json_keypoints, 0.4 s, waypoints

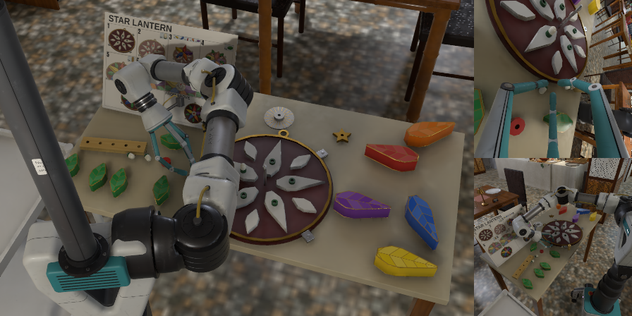R 480 -162 47, -55 -46 -69, -82 44 36, 25, tips 0 -19 199, 16 9 200, -17 10 200. Base. Camera -511 -263 1304, 63 -2 -78, -8 -100 -4
{"arm": {"points": [546.5, -106.8, 130.7, 498.6, -172.2, 39.4, 461.9, -152.5, 55.5], "thumb": [0.0, -18.6, 199.2], "index": [16.1, 9.0, 199.6], "middle": [-16.6, 9.5, 199.7]}, "base": [0.0, 0.0, 0.000]}

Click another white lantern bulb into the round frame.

{"arm": {"points": [546.3, -106.9, 111.8, 498.2, -172.3, 20.6, 461.7, -152.6, 36.6], "index": [16.1, 8.8, 199.5], "middle": [-16.2, 8.8, 199.4]}, "base": [-0.1, 0.3, 0.000]}
